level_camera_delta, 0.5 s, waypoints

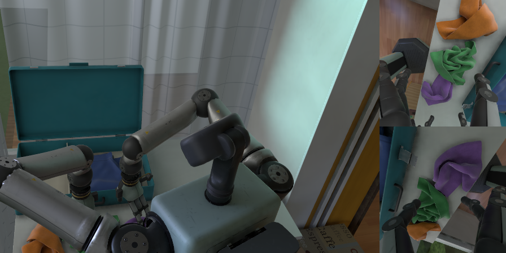R -79 1148 1016, 0 100 6, 72 4 -70, 82, tips 0 -55 145, 23 98 133, 0 45 146, -23 103 129. L -227 1134 915, 1 100 1, -47 0 89, 126, tips 0 76 145, 23 -103 129, 0 -73 147, -23 -102 129. Base. Camera 1320, 8 59 80, 99 -13 0

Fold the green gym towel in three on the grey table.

R487515513505479500466t500515500i500504496m500481500r500500500 L500500500t500500500i500500500m500500500r500500500 B500500500
